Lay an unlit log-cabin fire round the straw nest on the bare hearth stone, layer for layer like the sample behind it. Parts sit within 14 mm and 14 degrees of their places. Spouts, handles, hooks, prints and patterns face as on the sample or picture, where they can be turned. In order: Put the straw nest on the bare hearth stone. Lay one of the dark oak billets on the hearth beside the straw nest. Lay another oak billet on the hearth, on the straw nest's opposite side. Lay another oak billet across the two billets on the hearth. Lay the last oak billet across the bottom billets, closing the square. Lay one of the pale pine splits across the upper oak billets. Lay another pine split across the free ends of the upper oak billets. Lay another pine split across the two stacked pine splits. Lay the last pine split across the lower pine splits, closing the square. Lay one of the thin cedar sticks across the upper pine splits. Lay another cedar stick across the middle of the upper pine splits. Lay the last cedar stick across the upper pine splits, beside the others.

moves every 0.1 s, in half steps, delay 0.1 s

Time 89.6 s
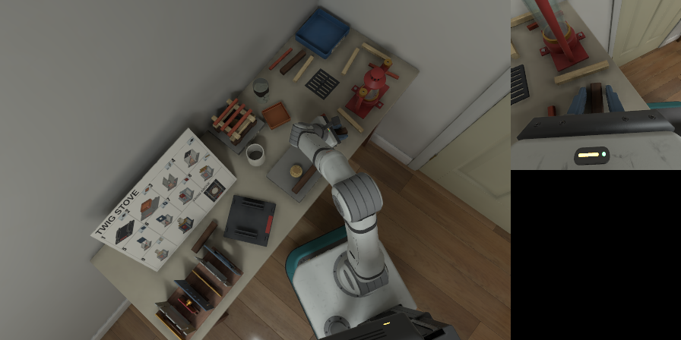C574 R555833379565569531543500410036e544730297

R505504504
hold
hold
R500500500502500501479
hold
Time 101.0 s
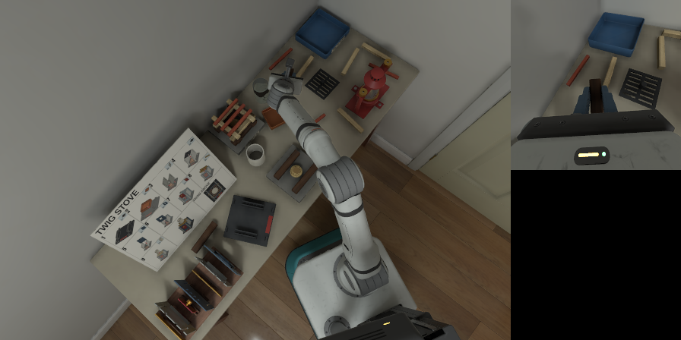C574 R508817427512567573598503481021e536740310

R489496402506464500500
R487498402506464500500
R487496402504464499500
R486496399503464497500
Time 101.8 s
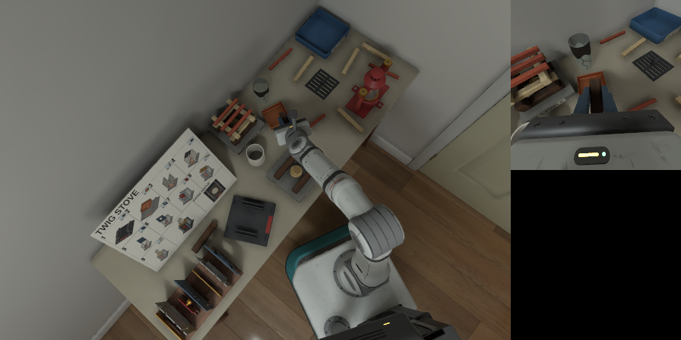C574 R502814383473563573594499535021e551722277

R491496424495474496500
R493500448495482496500
R496502461497484497500
R496502461496484499500
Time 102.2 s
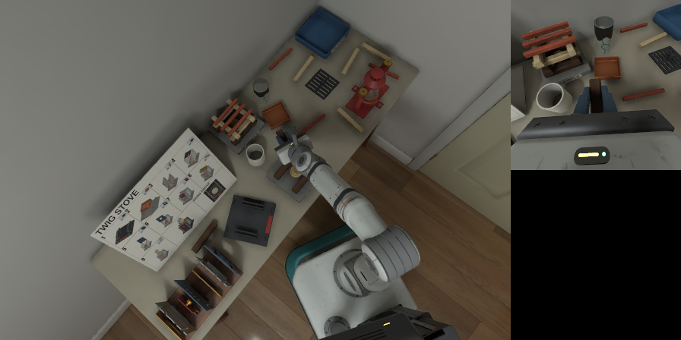C574 R500814368463567564586498552021e557720265

R495500455496484499500
R493506435495476496500
R492510413493470496500
R492510412491470495500
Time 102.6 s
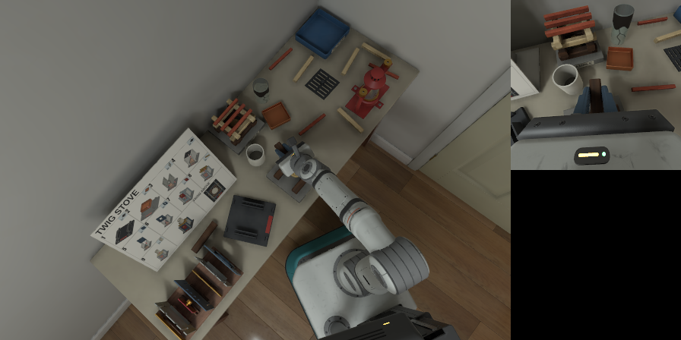C574 R498815355456570556577498564021e561720258

R494510427492474493500
R497508451494482494500
R499504470495490496500
R498500485
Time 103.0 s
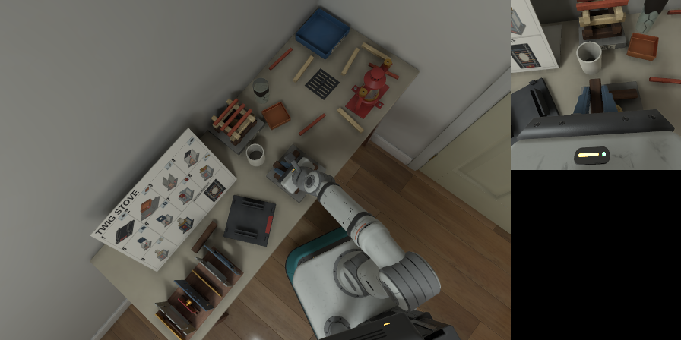C574 R497817341450575544565498576021e565720250

R498500493498498499500
hold
hold
hold
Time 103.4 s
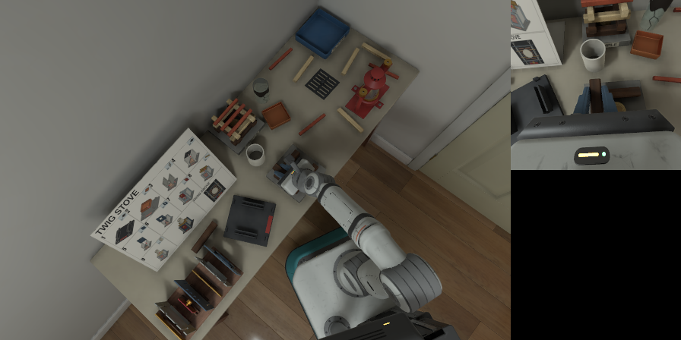C574 R497817340450576543564499577021e566720250

R500510500
R500522500
R502528501
R502528501
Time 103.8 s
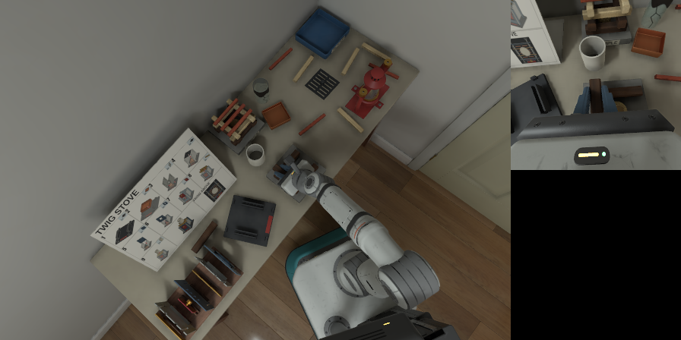C574 R497820340450575543564499577021e565720251

R500520500
R500510500
R500504500
hold
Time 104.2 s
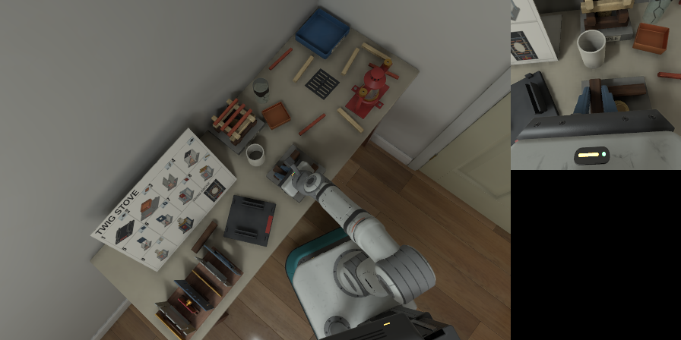C574 R497823340450575543564499577021e563720254

hold
R500500500
hold
hold
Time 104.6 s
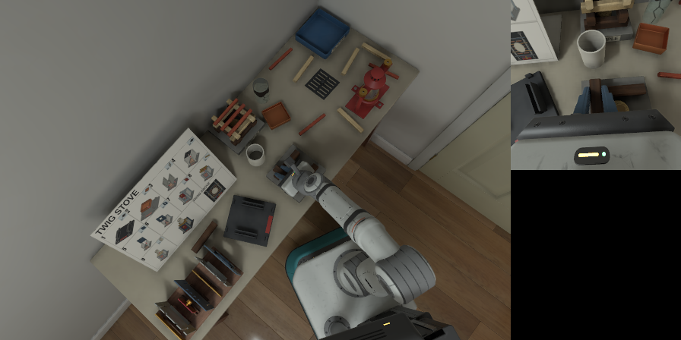C574 R497823340450575543564499577021e563720254

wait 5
R500500500500500500510
R500500500500500500509
hold
hold
hold
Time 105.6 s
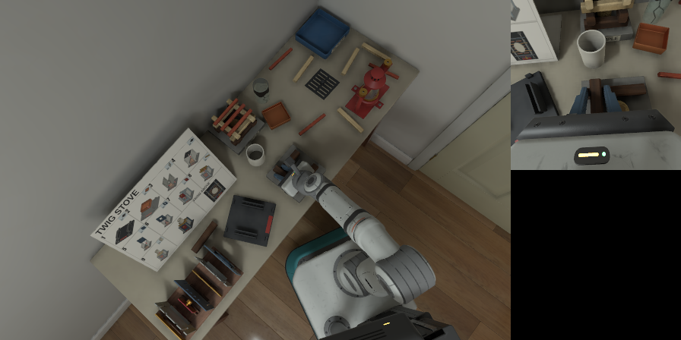C574 R497823340450575543564499577030e563720254

R500494500
R500484500
R498468499502498501500
R496450499504498501503
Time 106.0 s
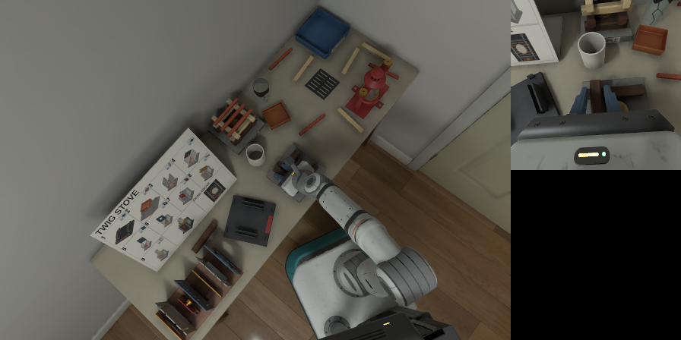C574 R497821340450575543564499577030e564720253

R486452491502490501500
R471472478501480498500
R459492470499470496500
R451498464499466496500
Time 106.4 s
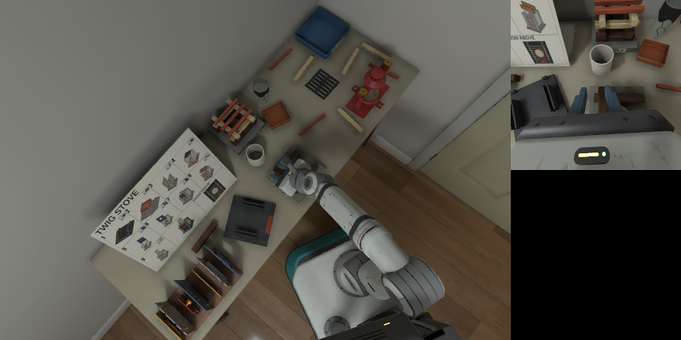C574 R493813337446575538556497583033e567720248

R447498460499464497500
R447500460499462497500
R447500460499462497500
R447500460499462497500
